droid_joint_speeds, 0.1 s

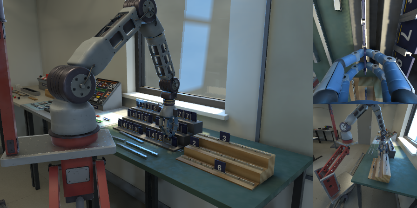R joints 60 45 110 2 24 2, 478 -452 73, 1 0 -100, 43 -90 0, 0, tips 18 -7 146, 18 8 146, -18 8 146, -18 -7 146. Torso joints 522. Base. Camera -746 -1 516, 93 -29 -22, -30 -95 0

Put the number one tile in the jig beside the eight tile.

[0.02, 0.04, -0.02, 0.00, -0.01, -0.02, 1.00, 0.000, 0.000, 0.000, 0.000, 0.000, 0.000, 0.000, 0.000, 0.000, 0.000, 0.000, 0.000, 0.000, 0.000, 0.000, 0.00]
